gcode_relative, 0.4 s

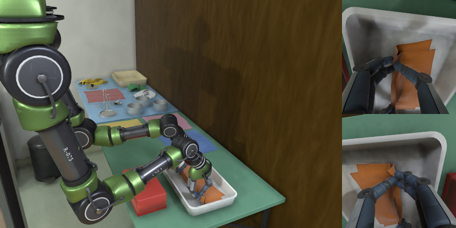R 561 -108 833, -1 0 -100, -100 0 1, 0, tips 0 -12 144, 12 -1 145, -12 -1 145. L 576 66 834, -1 0 -100, 100 0 -1, 0, tips 0 -2 142, 12 -19 144, -12 -15 146. Base. Camera 129 -800 1523, 37 84 -40, 92 -40 3

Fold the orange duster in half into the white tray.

T1 G91 G1 X-6.5 Y-0.4 Z-7.4 A0.0 B0.0 C0.0 S0.6
T2 G91 G1 X-6.9 Y-0.4 Z-7.4
